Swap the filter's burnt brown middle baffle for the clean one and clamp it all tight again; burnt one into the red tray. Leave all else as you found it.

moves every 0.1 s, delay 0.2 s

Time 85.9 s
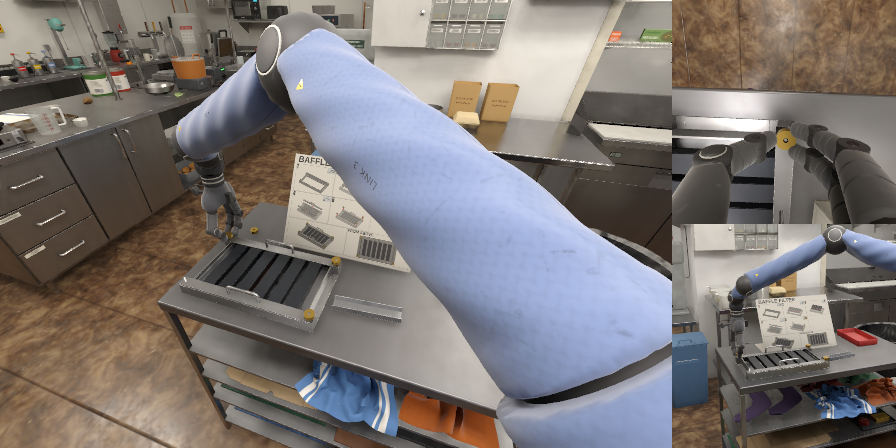C535 R413642442500600500537500593016t500479677i515518678m485517677e490513362 E491535

R500499499500553500500t500496500i500504500m500504500e505528512
R500499499500555500500t500495500i500507500m500507501
R501500499500555500500t500496500
R500499499500556499500t500498500i500503500
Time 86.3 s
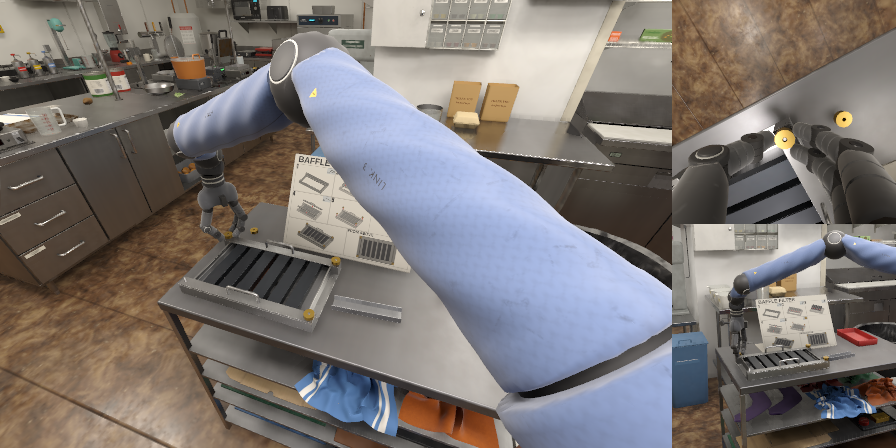C535 R413642442499600500587501549025t500475677i515522678m485521677e493521366 E491535

R500499499500556499500i500501500m500502500
R499499498500556500500
R500500498500557500500
R500500498500556500500
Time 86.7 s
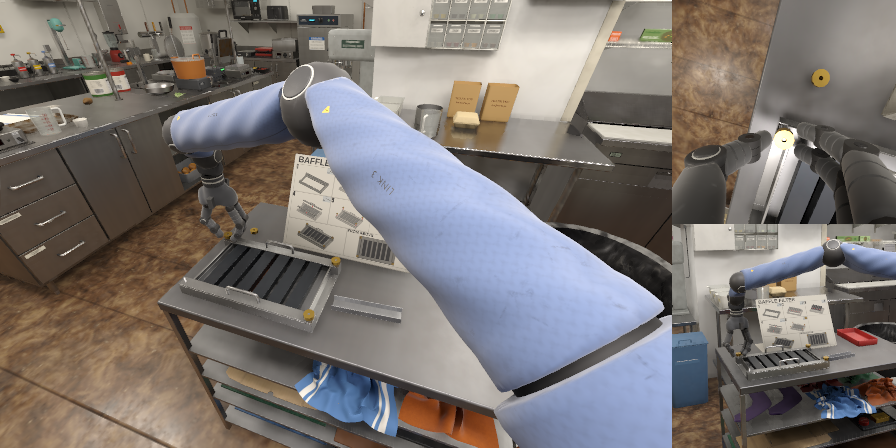C535 R414642442500600500595500470030t500472677i515526678m485525678e496529369 E491535

R501500498500556499500
R501499499500556500500
R500499498500556500500
R501499499500555500500
